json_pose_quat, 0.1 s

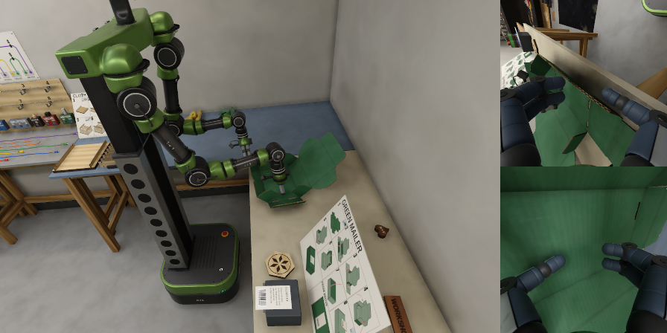R 533 -38 20, 0 49 -87, -18 85 49, 48, tips 0 -33 129, 12 32 131, -12 32 131. L 382 101 47, 18 -78 -60, -3 60 -80, 48, tips 0 33 130, 12 -32 131, -12 -32 131. Base. Camera 499 -1074 992, -7 77 -63, 100 2 -10
{"right": {"position": [0.533, -0.038, 0.020], "rotation": [0.025, -0.089, 0.963, 0.255], "gripper": 0.048, "thumb": [0.000, -0.033, 0.129], "index": [0.012, 0.032, 0.131], "middle": [-0.012, 0.032, 0.131]}, "left": {"position": [0.382, 0.101, 0.047], "rotation": [0.074, -0.055, 0.892, -0.443], "gripper": 0.048, "thumb": [0.000, 0.033, 0.130], "index": [0.012, -0.032, 0.131], "middle": [-0.012, -0.032, 0.131]}, "base": [0.000, 0.000, 0.000]}

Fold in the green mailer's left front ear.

{"right": {"position": [0.532, -0.039, 0.009], "rotation": [0.022, -0.089, 0.960, 0.263], "gripper": 0.062, "thumb": [0.000, -0.054, 0.133], "index": [0.012, 0.032, 0.130], "middle": [-0.012, 0.032, 0.130]}, "left": {"position": [0.416, 0.108, 0.058], "rotation": [0.067, -0.059, 0.889, -0.448]}}
